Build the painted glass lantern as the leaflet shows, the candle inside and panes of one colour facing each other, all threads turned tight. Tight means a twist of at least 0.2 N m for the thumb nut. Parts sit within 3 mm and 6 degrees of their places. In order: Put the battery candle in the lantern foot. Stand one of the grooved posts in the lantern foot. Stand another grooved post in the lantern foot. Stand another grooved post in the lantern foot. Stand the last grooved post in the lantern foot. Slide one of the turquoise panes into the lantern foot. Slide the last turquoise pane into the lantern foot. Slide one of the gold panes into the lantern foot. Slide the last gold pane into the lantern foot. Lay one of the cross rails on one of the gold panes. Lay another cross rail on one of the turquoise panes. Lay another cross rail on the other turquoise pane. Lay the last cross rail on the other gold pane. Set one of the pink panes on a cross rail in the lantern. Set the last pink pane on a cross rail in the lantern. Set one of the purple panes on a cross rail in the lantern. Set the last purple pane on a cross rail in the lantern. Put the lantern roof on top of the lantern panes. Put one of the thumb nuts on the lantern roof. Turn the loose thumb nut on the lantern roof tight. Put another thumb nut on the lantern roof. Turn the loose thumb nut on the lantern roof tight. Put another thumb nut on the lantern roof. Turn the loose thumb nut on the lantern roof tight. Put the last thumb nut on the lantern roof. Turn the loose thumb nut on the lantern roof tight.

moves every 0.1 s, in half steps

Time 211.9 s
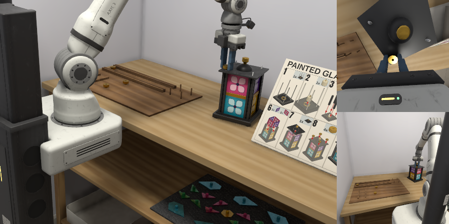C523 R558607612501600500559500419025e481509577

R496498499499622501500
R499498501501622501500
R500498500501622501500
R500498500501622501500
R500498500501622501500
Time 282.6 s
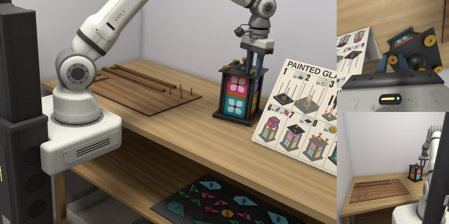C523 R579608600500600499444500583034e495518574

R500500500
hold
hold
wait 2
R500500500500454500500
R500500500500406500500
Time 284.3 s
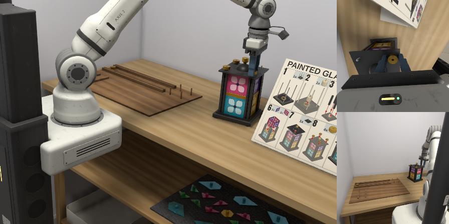C523 R580608600500600500464500407033e495518574

R500498500500380500500
R500500500500380500500
R500498500500378500500
R499500499500378500500
R499500499500378500500
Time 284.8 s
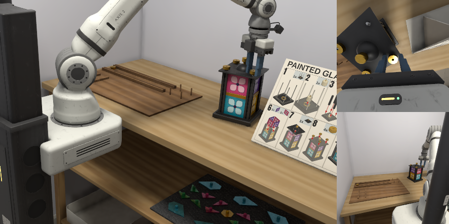C523 R580608600500600500563500422033e495518574

R500500500500378500500
R500498500500378500500
R500498500500378500500
R500498500500378500500
R500500500500378500500
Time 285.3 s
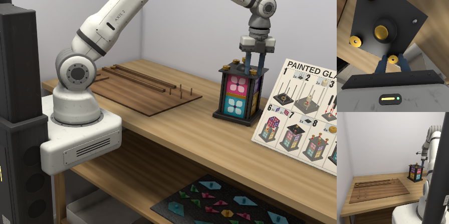C523 R580607600500600500600500507033e495518574

R500500500500378500500
R500500500500378500500
R500498500501380499500
R500500500501386499467
R500500500500426500500
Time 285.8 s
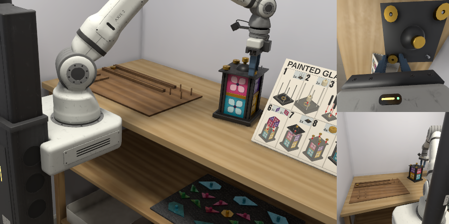C523 R580607600500600500535500594033e495518574

R500500500500468500500
hold
hold
hold
R500500500500548500500
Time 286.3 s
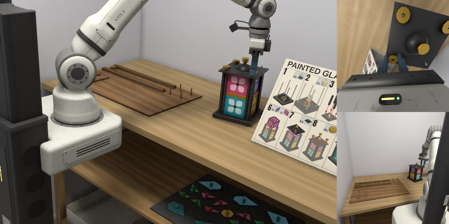C523 R580607600500600500523500597025e495518574

R500500500500594500500
R500500500500620500500
R500500500500622500500
R500500500500622500500
R500500500500622500500
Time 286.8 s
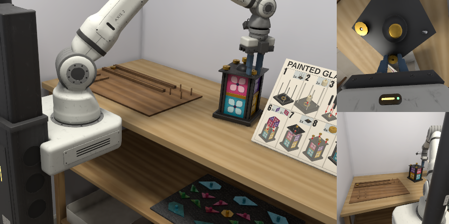C523 R580607600500600500595500530025e495518574

R500500500500622500500
R500500500500622500500
R500500500500622500500
R499500499500622500500
R499500499500622500500
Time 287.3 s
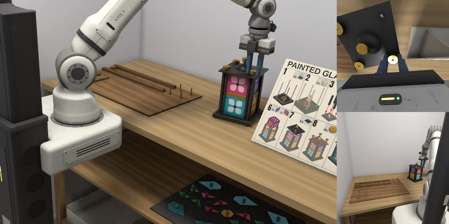C523 R580608600500600500580500440025e495518574

R499500499499622501500
R499500499499622501500
R499500499500622500500
R499500501500622500500
R499500501500622500500
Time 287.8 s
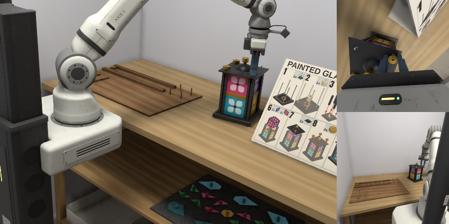C523 R580608600500600499476499403025e495518574

R499500501500622500500
R499500501500622500500
R499500501500622500500
R499500501500622500500
R499500501500620500500
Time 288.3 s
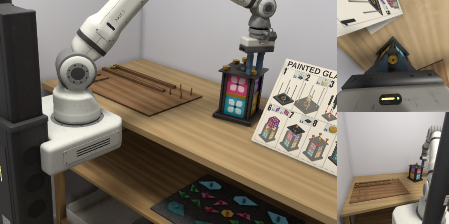C523 R580608600500600499404500473025e495518574

R499500501500620500500
R499500501500622500500
R499500501500622500500
R499500501500622500500
R500500500500614500510
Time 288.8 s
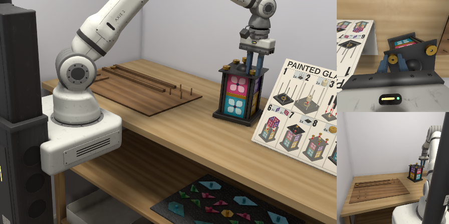C523 R580608600500600500429500570025e495518574

R500500500500576500508
R500498500500532500500
hold
hold
R500500500
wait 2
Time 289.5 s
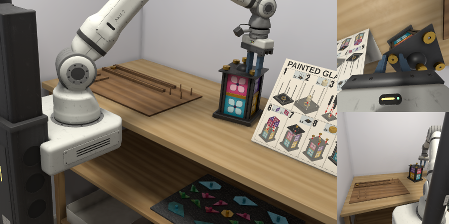C523 R580608600500600500447500585033e495518574

R500500500500452500500
R500500500500406500500
R500500500500380500500
R500500500500380500500
R499500499500378500500
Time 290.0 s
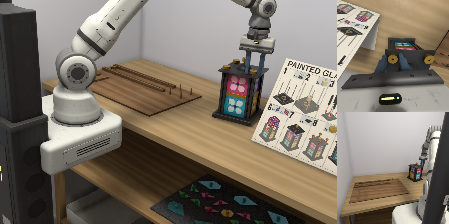C523 R580608600500600499404500528033e495518574

R499498499500378500500
R500498500501378501500
R500500500501378501500
R500500500500378500500
R500500500500378500500
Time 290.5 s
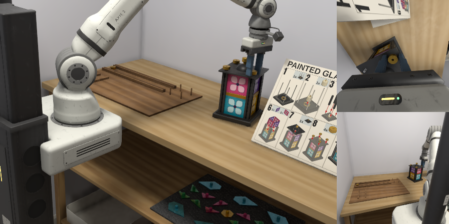C523 R580608600500600500429500430033e495518574

R499498501500378500500
R500500500500378500500
R500500500500378500500
R499500499500380500500
R500500500500380500500
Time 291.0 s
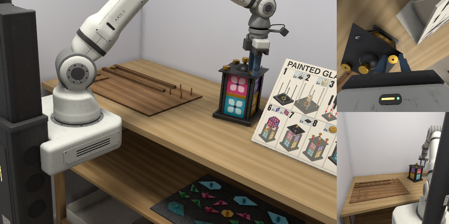C523 R580608600500600499526500403033e495518574

R500498500500378500500
R500498500500378500500
R500500500500378500500
R500500500500378500500
R500500500500378500500
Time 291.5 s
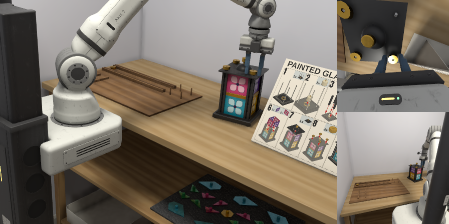C523 R580608600500600500597500475033e495518574

R500500500500378500500
R500500500500378500500
R500500500500378500500
R499498499500378500500
R499498499500380500500
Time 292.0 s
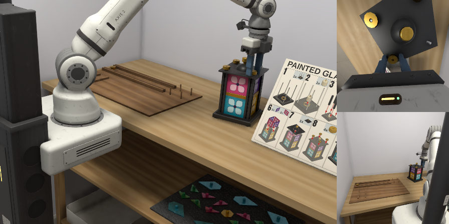C523 R580608600500600499569501572033e495518574

R500500500501388501467
R500500500501426501500
R500500500500468500500
hold
hold
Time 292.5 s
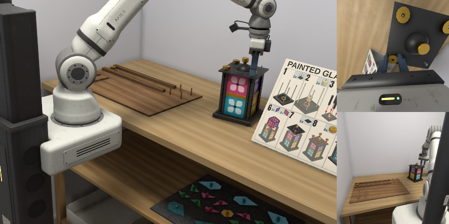C523 R580608600500600499522501598026e495518574

hold
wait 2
R500500500500546500500
R500500500500594500500
R500500500500620500500
R500500500500622500500
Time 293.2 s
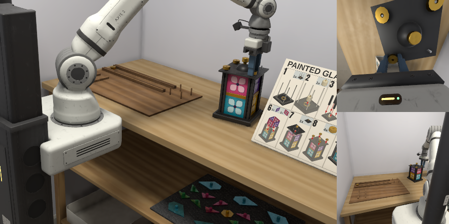C523 R580608600500600500567500574026e495518574

R500500500500622500500
R500500500500622500500
R500500500500622500500
R500500500500622500500
R499500499500622500500
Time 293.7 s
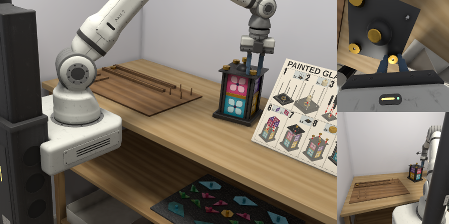C523 R580608600500600500599500488026e495518574

R499500499499622501500
R499500499499622501500
R499500499500622500500
R499500499500622500500
R499500499500622500500
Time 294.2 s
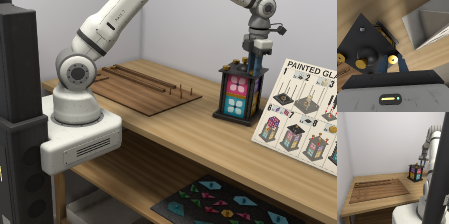C523 R580608600500600500529500404026e495518574

R497500500500622500500
R497500500500622500500
R499500501500622500500
R499500501501620501500
R499500501501620501500
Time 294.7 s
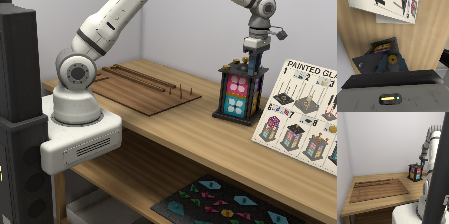C523 R580608600500600500431500428026e495518574

R499500501500622500500
R499500501500622500500
R499500501500622500500
R499500501500622500500
R499500501501622501500
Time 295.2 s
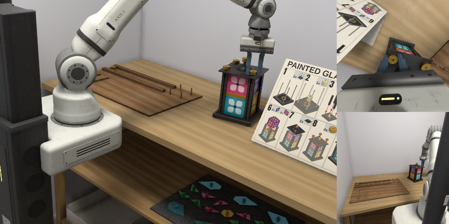C523 R580608600500600499403500525026e495518574

R499500501501622501500
R500500500500614500510
R500500500500576500507
hold
hold
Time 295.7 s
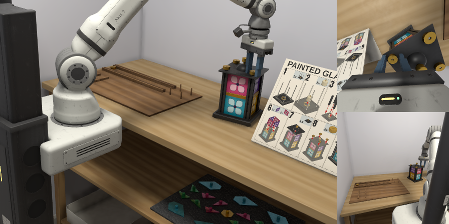C523 R580608600500600500447500585033e495518574

hold
hold
R500498500500454500500
R500498500500406500500
R500500500500380500500
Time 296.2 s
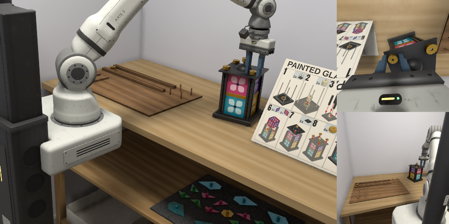C523 R580608600500600500424500565033e495518574

R500500500500378500500
R500500500500378500500
R500498500500378500500
R499498499500378500500
R499500499500378500500
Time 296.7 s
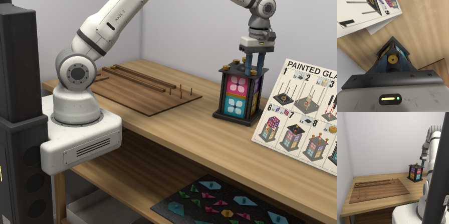C523 R580608600500600500406500465033e495518574

R500500500500378500500
R500500500500380500500
R500500500500380500500
R500500500500378500500
R500500500500378500500
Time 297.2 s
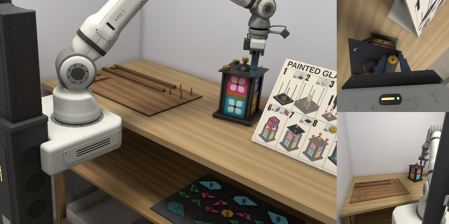C523 R580608600500600500494500400033e495518574

R500500500500378500500
R499500499500378500500
R499498499500378500500
R500498500500378500500
R500498500500378500500
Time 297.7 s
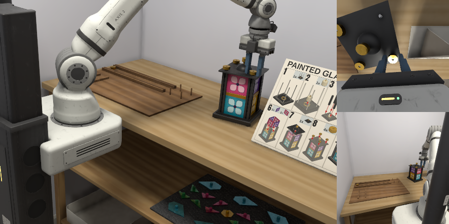C523 R580608600500600500578500437033e495518574

R500500500500378500500
R500500500500378500500
R500500500500378500500
R500500500500378500500
R500500500501380499500
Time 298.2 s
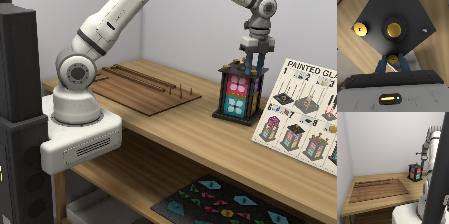C523 R580608600499600500588501547033e496518574

R500500500501380499500
R500500500501378499500
R500498500500386500467
R500498500500426500500
R500500500500468500500
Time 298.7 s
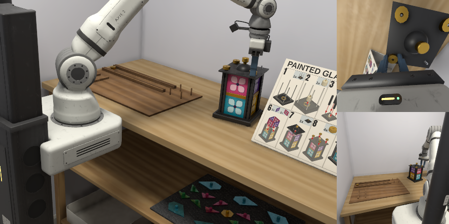C523 R580608600499600500525500597026e495518574

hold
hold
hold
R500500500500548500500
R500500500500594500500
